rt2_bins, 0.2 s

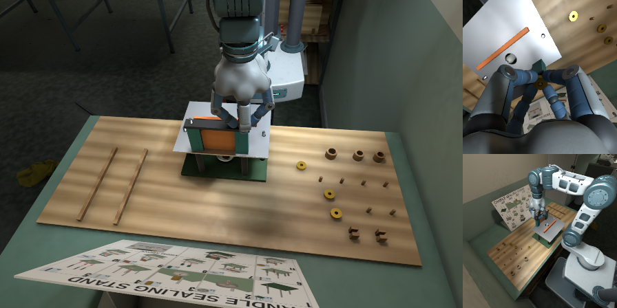R 504 3 1080, 0 0 -100, 99 14 0, 19, tips 0 -18 156, 19 0 157, 0 20 157, -19 0 157. Base. Camera 927 31 1500, -61 -9 -78, -7 100 -6

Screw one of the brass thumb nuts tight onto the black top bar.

0 128 128 128 128 128 88 248 128 128 128 128 128 128 128 128 128 128 128 128 128 128 128
